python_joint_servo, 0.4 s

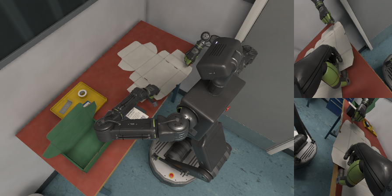R joints -17 69 11 103 114 -80 -83, 315 -362 907, 2 14 -99, 7 99 14, 18, tips 17 24 107, 17 70 107, 6 44 75, -10 40 66, -21 39 60. L joints 79 45 -106 123 80 -30 -13, 320 21 903, 0 -15 -99, -2 99 -15, 15, tips 17 -25 106, 17 -67 107, 6 -44 74, -10 -40 65, -21 -39 59. Torso joints 455. Base. Camera -55 546 1969, 33 -39 -86, -73 -68 3
right.servo_j([-0.301, 1.209, 0.196, 1.801, 1.987, -1.388, -1.449])
right.gripper.move(0.018)
right.move_thumb(0.017, 0.024, 0.107)
right.move_index(0.017, 0.070, 0.107)
right.move_middle(0.006, 0.044, 0.075)
right.move_ring(-0.010, 0.040, 0.066)
right.move_little(-0.021, 0.039, 0.060)
left.servo_j([1.385, 0.785, -1.850, 2.148, 1.401, -0.518, -0.235])
left.gripper.move(0.015)
left.move_thumb(0.017, -0.025, 0.106)
left.move_index(0.017, -0.067, 0.107)
left.move_middle(0.006, -0.044, 0.074)
left.move_ring(-0.010, -0.040, 0.065)
left.move_little(-0.021, -0.039, 0.059)
torso.move(0.455)
base.move(0.000, 0.000, 0.000)

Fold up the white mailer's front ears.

right.servo_j([-0.282, 1.188, 0.151, 1.782, 1.966, -1.376, -1.477])
right.move_thumb(0.017, 0.024, 0.106)
right.move_index(0.017, 0.070, 0.108)
right.move_middle(0.006, 0.043, 0.074)
left.servo_j([1.349, 0.774, -1.862, 2.121, 1.373, -0.500, -0.247])
left.gripper.move(0.017)
left.move_thumb(0.017, -0.024, 0.106)
left.move_index(0.017, -0.070, 0.108)
left.move_ring(-0.010, -0.041, 0.066)
